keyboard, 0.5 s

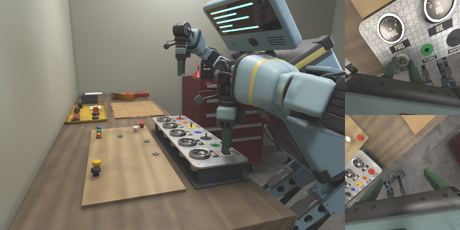R 46 75 1239, 0 100 0, 18 0 98, 110. L 155 248 639, 0 100 0, 36 0 93, 32. Base. Camera 1152, 0 24 97, 100 0 0

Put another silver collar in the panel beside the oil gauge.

L> a52 r16 w28 e1 z6
